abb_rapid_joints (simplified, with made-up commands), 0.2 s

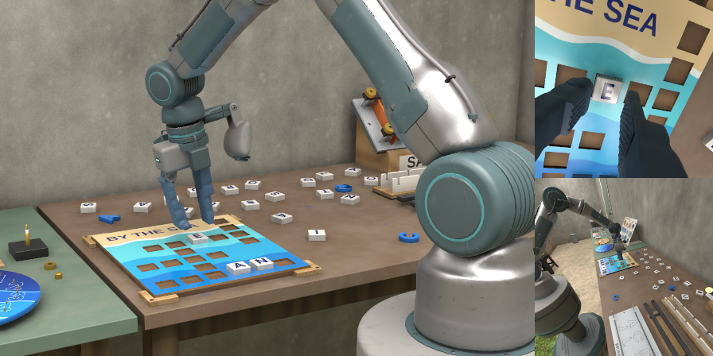R joints -2 39 92 -13 54 -156, 613 -25 55, -6 -18 -98, -24 -95 19, 32. Torso joints 96. Base. Camera -559 900 528, 71 -65 -26, -68 -74 0
MoveAbsJ [-1.8,38.6,91.8,-12.7,53.7,-156.1], v10, fine, tool0;
g_MoveTo 32.4;
Set_torso [95.5];
Set_base [0.0,0.0,0.0];

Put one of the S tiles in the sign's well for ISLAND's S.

MoveAbsJ [-1.7,38.8,91.6,-12.6,53.8,-156.3], v10, fine, tool0;
Set_base [11.6,-17.1,0.0];
